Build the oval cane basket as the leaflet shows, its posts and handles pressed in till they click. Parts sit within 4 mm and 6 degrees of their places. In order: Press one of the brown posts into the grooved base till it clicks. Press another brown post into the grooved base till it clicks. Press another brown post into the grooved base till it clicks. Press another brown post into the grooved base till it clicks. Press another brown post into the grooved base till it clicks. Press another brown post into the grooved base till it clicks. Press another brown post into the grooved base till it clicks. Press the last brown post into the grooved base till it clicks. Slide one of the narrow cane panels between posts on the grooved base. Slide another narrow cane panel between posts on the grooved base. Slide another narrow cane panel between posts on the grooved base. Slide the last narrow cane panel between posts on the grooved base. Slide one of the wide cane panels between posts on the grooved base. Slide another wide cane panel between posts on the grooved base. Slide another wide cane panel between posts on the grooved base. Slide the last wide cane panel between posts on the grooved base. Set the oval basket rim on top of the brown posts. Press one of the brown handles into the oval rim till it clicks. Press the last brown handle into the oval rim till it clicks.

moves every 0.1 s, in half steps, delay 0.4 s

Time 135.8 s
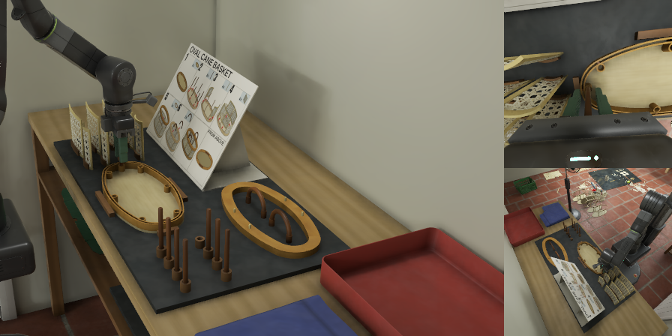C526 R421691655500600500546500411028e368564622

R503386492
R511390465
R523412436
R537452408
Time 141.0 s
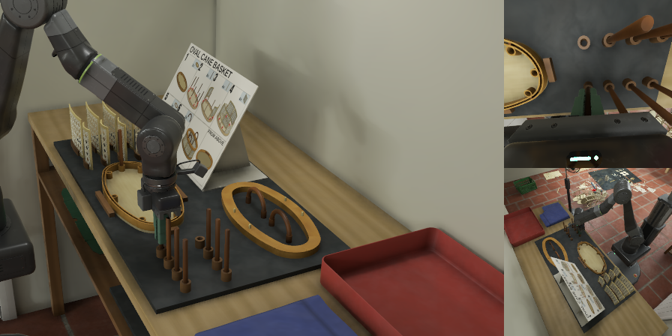C526 R460692558500600500546500411009e396572586

R495446508
R479448537
R461466571
R451480593
R446490600
R444496602
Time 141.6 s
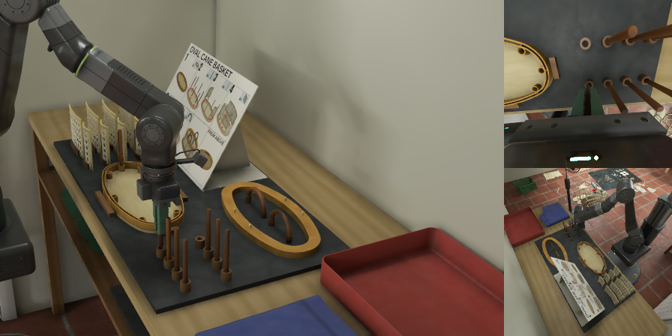C526 R459685559500600500546500411009e393570587

R446496604
R446496604
R446496604
R446496602
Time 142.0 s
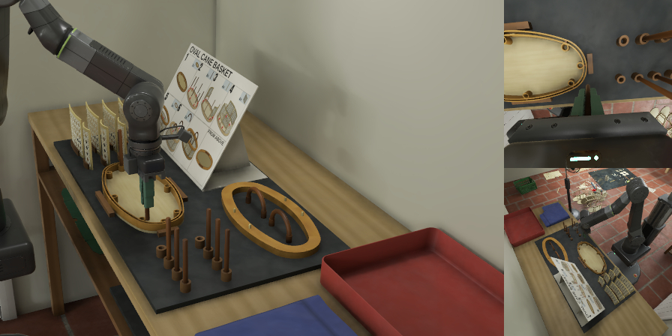C526 R448681579500600499546499411009e380565595

R444496602
R444496604
R446498604
R448498602
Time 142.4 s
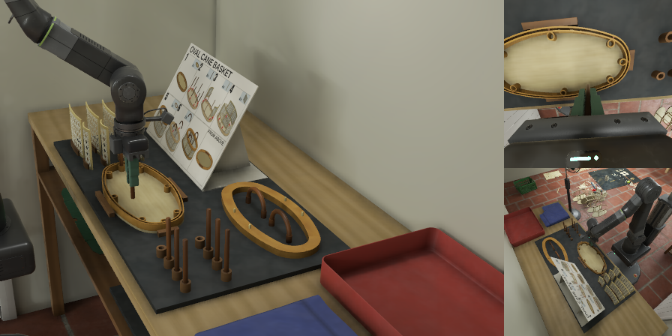C526 R437681602500600499546499411009e368561602

R448498600
R453502591
R462510573
R479520545
